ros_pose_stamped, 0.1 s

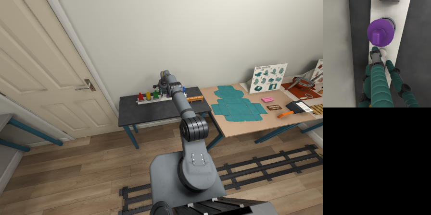R 821 18 75, 30 3 -95, -62 -75 -22, 42. Base. Head -9 52. Camera 14 157 881, 61 -10 -79, -16 -99 0
pose: {position: {x: 0.8206, y: 0.0178, z: 0.0753}, orientation: {x: -0.926, y: 0.345, z: -0.136, w: 0.069}}
gripper: {position: 0.0417}
base: {forward: 0.0000, left: 0.0000, turn_left: 0.000}
head: {pan: -0.163, tilt: 0.909}

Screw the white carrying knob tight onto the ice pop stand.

pose: {position: {x: 0.8197, y: 0.0180, z: 0.0753}, orientation: {x: -0.981, y: 0.122, z: -0.146, w: 0.038}}
